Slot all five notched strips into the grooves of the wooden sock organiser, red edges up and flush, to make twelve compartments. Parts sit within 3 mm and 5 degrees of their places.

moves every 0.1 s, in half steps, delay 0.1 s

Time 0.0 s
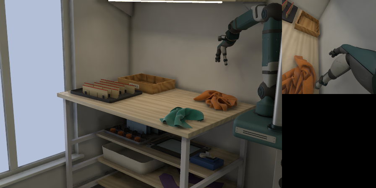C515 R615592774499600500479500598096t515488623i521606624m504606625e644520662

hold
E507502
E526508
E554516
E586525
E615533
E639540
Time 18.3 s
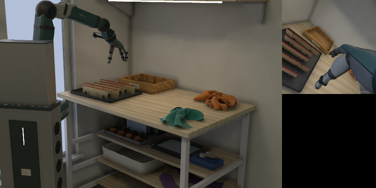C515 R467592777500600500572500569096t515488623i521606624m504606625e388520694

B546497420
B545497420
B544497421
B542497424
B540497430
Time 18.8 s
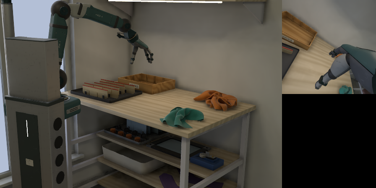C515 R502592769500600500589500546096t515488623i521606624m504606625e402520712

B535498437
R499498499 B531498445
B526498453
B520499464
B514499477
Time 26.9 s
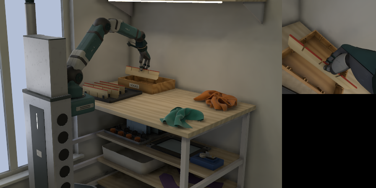C515 R503621856480597486567524571000t515538624i521552625m504553624e445545771

hold
R500500500501500498500
hold
hold
R501506498498502503500
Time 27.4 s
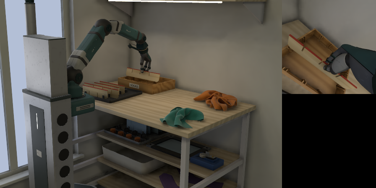C515 R503623856480597487567523571000t515538624i521552626m504553624e445545771

R503514499495502504500
R503518499495500504500
R502516501
R500516500
R500516500
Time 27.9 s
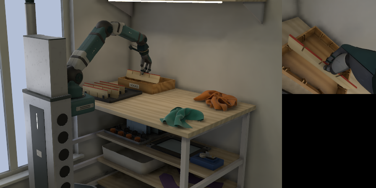C515 R504626856478596484567527569000t515538624i521552626m504553624e447547773

hold
hold
R496504495t502509497i499493497
R493504493t501507498i499495498m501497499
R491508489t501505499i499496499m501498499
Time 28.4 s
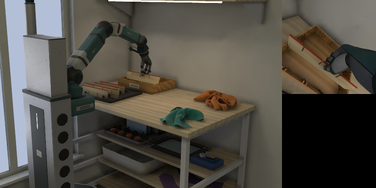C515 R504628855478596484567527570000t515538624i521552625m504553624e447547773

R489510488t501504499i500497499
Rm500499499
R497502498t501504499i500498499m500499500
hold
hold
R499508502t500503499
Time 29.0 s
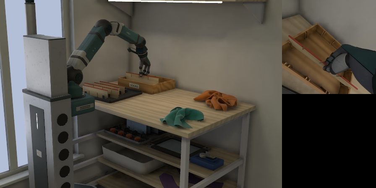C515 R502629853478596484567527570002t515536625i521553626m504553625e445545771

R497516501m500499500
R497526501
R500528500
R502530501t501504499m500500499
R500528500t501503500i500499500
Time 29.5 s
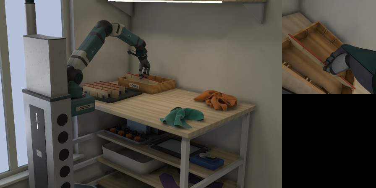C515 R501634853478596484567527570002t514536625i521552625m504553625e446547772

R500518500t500501500m500501500
Rt500499500i500501500m500501501
Rt500497500i500504500m500504501
Rt500495500i500506500m500505501
Rt500493499i500511500m500509500
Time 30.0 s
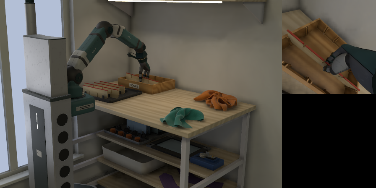C515 R501637854478596484567527570005t515534625i521553625m504554625e447548773

Rt500497499i500508500
hold
hold
hold
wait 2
R500480500
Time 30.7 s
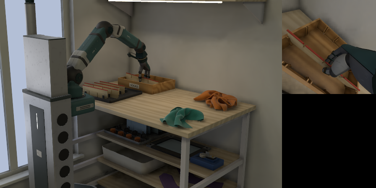C515 R501637854478596484567527570019t515530624i521563625m504563625e447548773

R500458500
R500442500
R499438502t501504500i500495500m500495500
R488448511499498502500
R474460521499494502500t500504500i500494500
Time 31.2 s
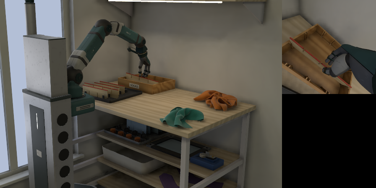C515 R501627854478596484567527570018t515530624i521563626m504563625e445545771

R460482533500492500500t500504500i500494500m500495500
R453494540500490500500i500494500m500495500
R448500544500488500500t500503500i500494499m500495500
R448500544500488500500t500503500i500495499m500495500
R446500543500488500500t500504500i500497500m500496500
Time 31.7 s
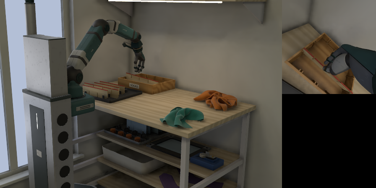C515 R491622862479596482561527574003t515536624i521553626m504555625e441545774

R446500543500488500500
R453506540500490500500t500504500
R461512532500492500500t500504500
R475518519t500501500i500498499m500499500
R490522508t500505498i499495498m500498499
